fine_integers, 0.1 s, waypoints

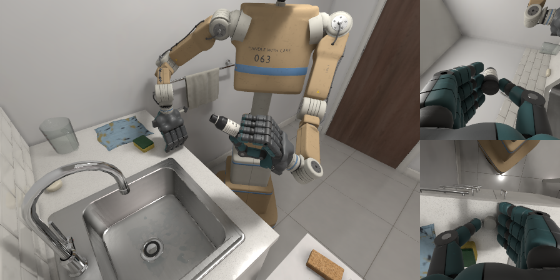R 289 -460 27, 0 0 -100, 65 76 0, 37, tips 0 -33 180, 43 30 183, 14 30 183, -14 30 183, -43 30 183. L 546 -135 297, -3 -87 48, -21 -47 -86, 30, tips 0 32 180, 43 -24 183, 14 -24 183, -14 -24 183, -43 -24 183. Camera 1062 -185 673, -78 -8 -62, -11 99 2
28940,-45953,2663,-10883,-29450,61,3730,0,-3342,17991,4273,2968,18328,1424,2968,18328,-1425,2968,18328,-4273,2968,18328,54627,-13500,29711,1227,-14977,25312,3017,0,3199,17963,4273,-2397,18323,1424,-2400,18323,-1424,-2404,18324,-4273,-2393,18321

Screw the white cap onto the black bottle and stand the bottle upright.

28892,-45893,2672,-10883,-29412,-45,3797,0,-3355,18004,4273,3081,18345,1424,3081,18345,-1424,3081,18345,-4273,3081,18345,54660,-13529,29715,1264,-14965,25282,1546,0,1430,17472,4273,-1554,18054,1424,-1555,18054,-1424,-1558,18055,-4273,-1552,18053
